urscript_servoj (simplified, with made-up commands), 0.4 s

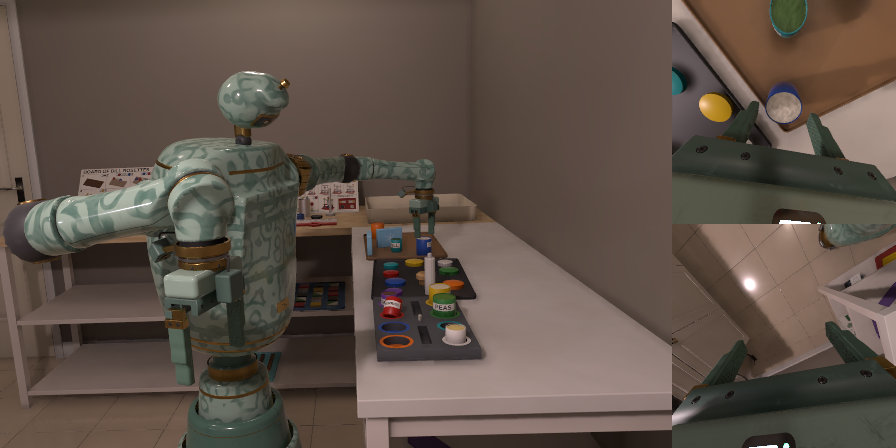R joints 97 98 -77 102 136 -125 48, 341 -563 193, 1 0 -100, -1 100 0, 110. L joints 78 86 -78 49 125 -100 -31, 330 747 84, 0 0 -100, 42 91 0, 68. Torso joints 309. Base. Camera 751 -1143 490, -36 91 -19, 93 36 -4
right: servoj([1.6920, 1.7155, -1.3523, 1.7873, 2.3764, -2.1817, 0.8333])
right: rq_move(0)
left: servoj([1.3562, 1.5039, -1.3612, 0.8625, 2.1802, -1.7367, -0.5479])
left: rq_move(98)
set_torso([0.309])
set_base([0.000, 0.000, 0.0000])

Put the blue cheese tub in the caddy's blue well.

left: servoj([1.2662, 1.4705, -1.3971, 0.8201, 2.2010, -1.6044, -0.6276])
